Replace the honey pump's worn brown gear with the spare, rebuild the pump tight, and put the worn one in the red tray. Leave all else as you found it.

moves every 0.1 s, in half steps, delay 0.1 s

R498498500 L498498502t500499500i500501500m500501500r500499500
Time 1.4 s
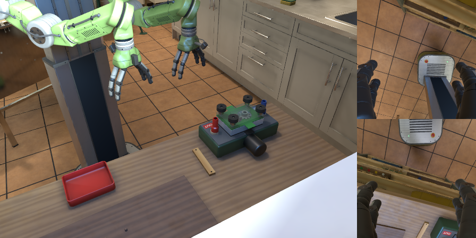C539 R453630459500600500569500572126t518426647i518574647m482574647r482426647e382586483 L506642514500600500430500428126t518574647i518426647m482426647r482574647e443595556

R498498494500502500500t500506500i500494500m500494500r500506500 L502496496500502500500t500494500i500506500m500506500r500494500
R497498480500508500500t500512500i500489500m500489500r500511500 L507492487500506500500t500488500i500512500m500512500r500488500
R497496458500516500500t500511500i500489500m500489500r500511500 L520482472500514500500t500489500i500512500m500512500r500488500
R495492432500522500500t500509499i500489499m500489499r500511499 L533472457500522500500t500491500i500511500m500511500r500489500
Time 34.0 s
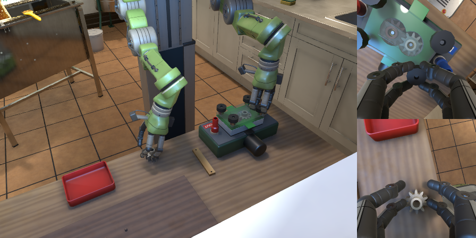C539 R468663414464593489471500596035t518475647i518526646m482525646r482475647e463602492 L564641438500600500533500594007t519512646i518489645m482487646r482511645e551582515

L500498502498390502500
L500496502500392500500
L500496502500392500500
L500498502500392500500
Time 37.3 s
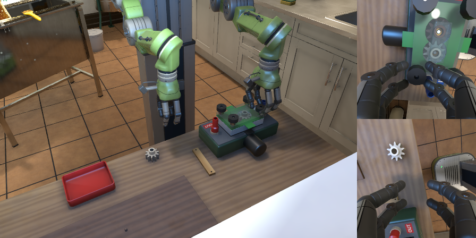C539 R487644434499600499471500596035t518475647i518526646m482525646r482475647e458596505 L564640438500600500467500594026t518521646i518479647m482479646r482521647e551581515

R504498506502500498500 L500500500500608500500
L500500502500608500500
L498498502498608498500
L498498502498608498500
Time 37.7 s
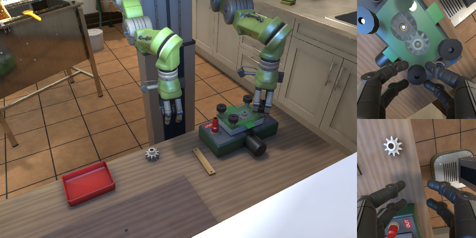C539 R488644435500600500471500596035t518475647i518526646m482525646r482475647e458596505 L564640438500600499545501589026t518521646i518479647m482479646r482521647e551584515

L498500504500608500500
L500498502500608500500
L502498502500608498500
L500500502500608498500
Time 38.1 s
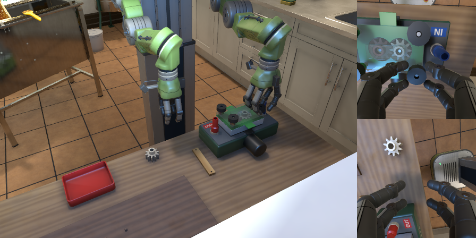C539 R488644435500600500471500596035t518475647i518526646m482525646r482475647e458596505 L564640438500600499596500528026t518521646i518479647m482479646r482521647e552588514

L498500502500608500500
L498498502500608500500
L500498502500608498500
L500498502500608498500
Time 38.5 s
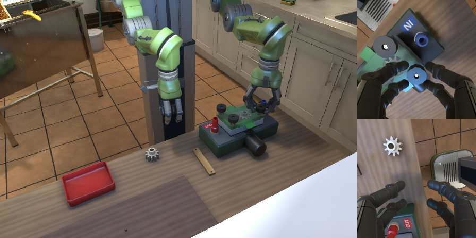C539 R488644435500600500471500596035t518475647i518526646m482525646r482475647e458596505 L564640438500600500587500450026t518521646i518479647m482479646r482521647e552591514

L500498502500608500500t500497500i500503500m500502500r500497500
L500498502500608500500t500495500i500505500m500505500r500495500
L500500504500604500500r500495500
L500500502500590500500t500495500i500505500m500505500r500495500
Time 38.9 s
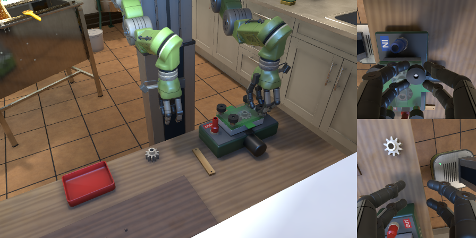C539 R488644435500600500471500596035t518475647i518526646m482525646r482475647e458596505 L564640438500600500524500403019t518517646i518482647m482482647r482518647e552595513

L500498502500570498500t500496500i500504500m500505500r500496500
L498498502500538498500t500497499i500505499m500504499r500495499
L498498502500512500500t500495498i500509497m500508497r500491497
Re502512496 Lt500494497i500511495m500510495r500489495e501536492
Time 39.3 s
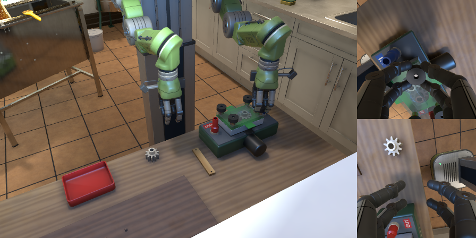C539 R488644435500600500471500596035t518475647i518526646m482525646r482475647e458596505 L564640438500600500492500400012t518513646i518485647m482486646r482514646e552596512

L500498502t500494498i500510496m500508497r500491496e501536492
L500498502
R500500502500504500500 L500498502498496500500t500496499r500493498
R500500502500526498500i500499500 L500498502498474500500
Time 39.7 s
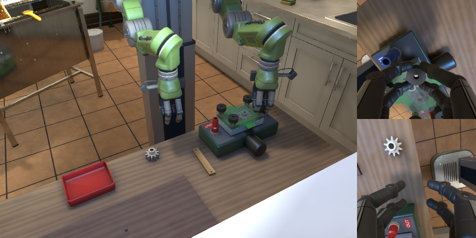C539 R488644435500600500472500596035t518475647i518526646m482525646r482475647e458598504 L564641438500600500493500400009t519512645i518486646m482488645r482512645e552596513

R500498502500552498500 L500498502500446500500m500507498
R498498502500578500500 L500498502500418500500t500496498i500509497
R498500502500594500500 L500498502500400500500
R500500502500602500500 L500498502500394502500t500495498i500510497m500508497r500492497
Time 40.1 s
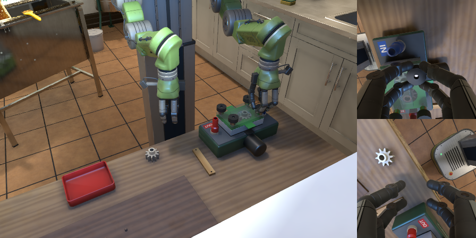C539 R488644435501600500525500597034t518475647i518525646m482525646r482475647e459601504 L564640438500600500547500412008t519511645i518487646m482488646r482512646e552593513

R500498502500604500500 L500498502500392502500t499494498i500511496m500509496r500490496
R500498502500602500500e502512494 L500498502500392500500i500512496m500510496r500489496
R500498502500602500500e502502496 L500498502500392500500t499493498i500513495m500511496r500488495e500488500
R500500502500602500500e502498498 L500498502500392500500e500500500
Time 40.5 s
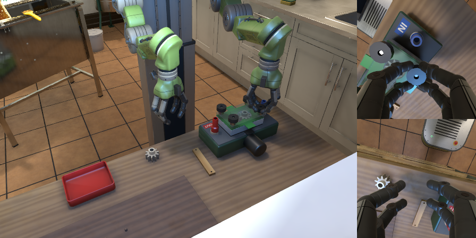C539 R488644435500600500586500552034t518475647i518525646m482525646r482475647e459604503 L564640438500600500596500473007t519511646i518488646m482489645r482511646e552589514

R500500502500604500500 L500498502500392500500i500512495
R500498502500604500500 L500498502500392500500t500495498i500510496m500508497r500491497
R500498502500602500500 L500498502500392502500t500497499i500508498m500506498r500494498
R500500502500602500500 L500498502500392502500t500498499i500506498m500504499r500495498e500470502
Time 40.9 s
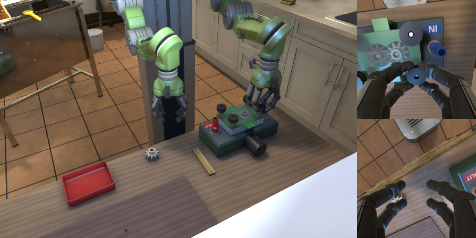C539 R488644435500600500597500477034t518475647i518525646m482525646r482475647e459606502 L564640438500600500586500551007t519511646i518487646m482489646r482512646e552587514

R500500502500600500500 L500498502500392500500t499499500i500505499m500503500r500496499
R500498502500586500500 L500498502500392500500i500504498m500502499r500497499e500486500
R498498502500566500500 L500498502500392500500t499499500i500503499m500501500
R498498502500536500500 L500498502500392500500r500498499e500504500
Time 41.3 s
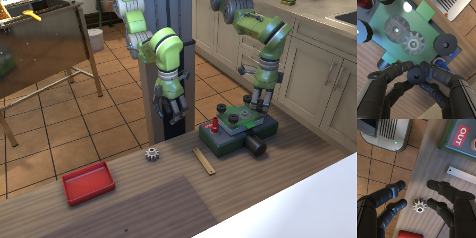C539 R488644435500600500564500423034t518475647i518525646m482525646r482475647e460609501 L564640438500600500522500597009t519512647i518487647m482488646r482512646e551582514

R500498502500512500500 L500498502498392500500t500499499i500502499
Re493460515 L500498502498392500500e500504500
Re493460515 L500500502500392500500m500501500r500498500
Re493462515 L498498502500392502500t500499500e500502498
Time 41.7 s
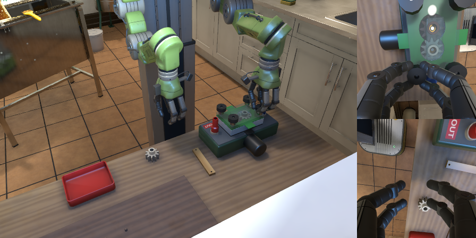C539 R488644435500600500560500420034t518475647i518525646m482525646r482475647e460609501 L564640438500600500445500584009t519512646i518487647m482488646r482513646e551583515

Re493462515 L498498502500392502500t500498500i500504499m500502499r500496499
Re493462515 L500500502500392500500m500503498e500502498
Re493462515 L500498502500390500500m500502499r500497499
Re493462515 L498498502500392500500t499499499i500503499e500504500
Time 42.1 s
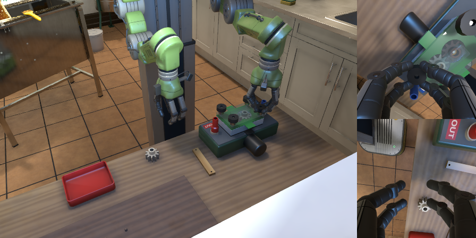C539 R488644435500600500560500420034t518475647i518525646m482525646r482475647e460609501 L564640438500600500402500518009t519512647i518487647m482488646r482513647e551582515

Re493462515 L498500502500394500500m500501500r500498499
Re493462515 L500500500500410500500t499502500i500500499m500499500r500500499
Re493462515 L500498502498430500500t500506501i500496500m500495501r500505500
Re493462515 L500498502498460500500t500508500i500493500m500492500r500508500
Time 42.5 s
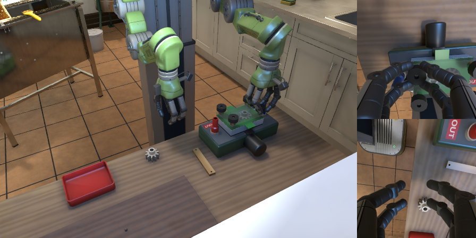C539 R488644435500600500560500420034t518475647i518525646m482525646r482475647e460609501 L564640438500600500412500453012t519514646i518486646m482487646r482513646e551581515

Re493462515 L500498500500486500500t500508500i500493500m500491500r500508500
Re493462515 Li500494500m500493500r500507500
Re493462515 L498500502t500502500i500497500m500497500r500503500
Re493462515 Li500499500r500501500
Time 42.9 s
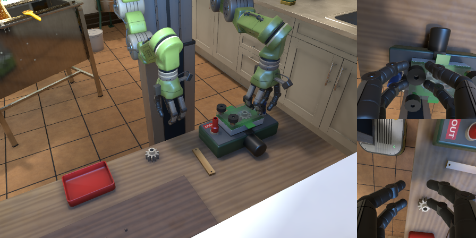C539 R488644435500600500560500420034t518475647i518525646m482525646r482475647e460609501 L564640438500600500415500447027t519521646i518479647m482479646r482522646e551581515

Re493462515
Lr500499500
hold
L500500502500514500500e500510498
Re500498498 L500500502500540500500e500522498
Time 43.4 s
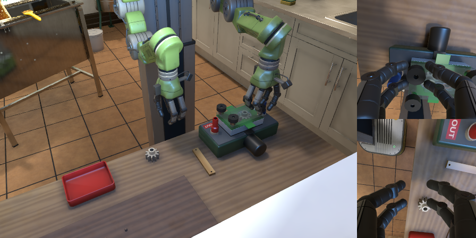C539 R488644435500600500560500420034t518475647i518525646m482525646r482475647e460609501 L564640438500600500413500451027t519522646i518479647m482479646r482521646e551582515

L500498502500568500500
L500496502500592500500
L500498502500604500500
L500500502498606500500
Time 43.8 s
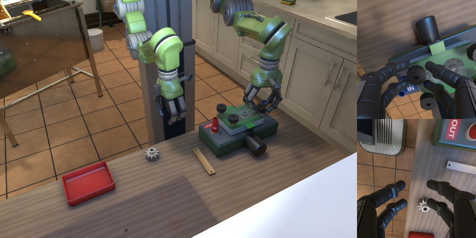C539 R488644435500600500560500420034t518475647i518525646m482525646r482475647e460609501 L564640438500600500401500512027t519522646i518479647m482479646r482521646e552586514

L500500502498608500500
L500500504500608498500
L500498502500608498500
L498498502500608500500
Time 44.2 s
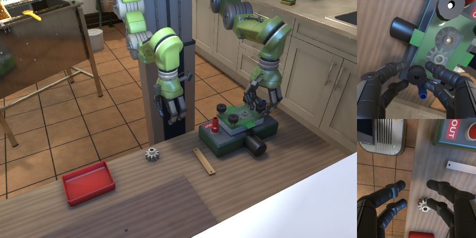C539 R488644435500600500560500420034t518475647i518525646m482525646r482475647e460609501 L564640438500600499440501580027t519522646i518479647m482479646r482521646e551589514

L500500502500608500500
L500500502500608500500
L500498502500608500500
L500498502500608498500
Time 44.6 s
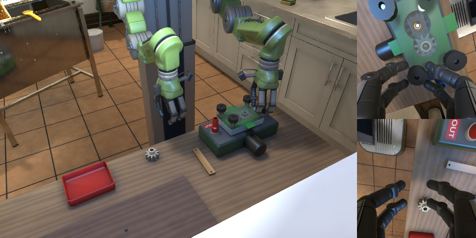C539 R488644435500600500560500420034t518475647i518525646m482525646r482475647e460609501 L564640438500600500517500599027t519522646i518479647m482479646r482521646e552592513

L500500502500608498500
L498500504500608500500
L500500504500608500500
L500498502500606500500
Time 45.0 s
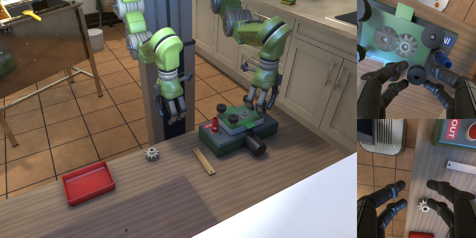C539 R488644435500600500560500420034t518475647i518525646m482525646r482475647e460609501 L564640438500600499583500556027t519522646i518479647m482479646r482521646e552596513

L500498502500606500500
L500500502500608498500
L500500502500608498500
L498498502500608500500
